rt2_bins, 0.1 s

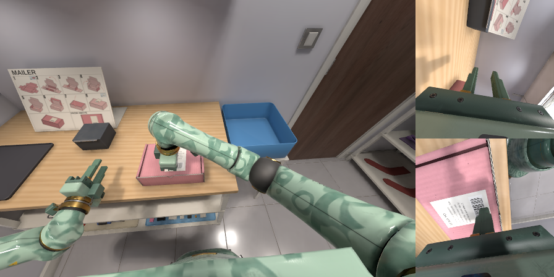R 410 102 86, 3 11 -99, -100 2 -3, 0. L 420 351 106, 100 -1 -10, 10 1 100, 30. Base. Head -5 49. Camera 136 -6 544, 66 -5 -75, -8 -100 0

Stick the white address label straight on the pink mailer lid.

0 128 128 128 128 128 128 255 128 128 128 128 128 128 185 128 128 128 128 128
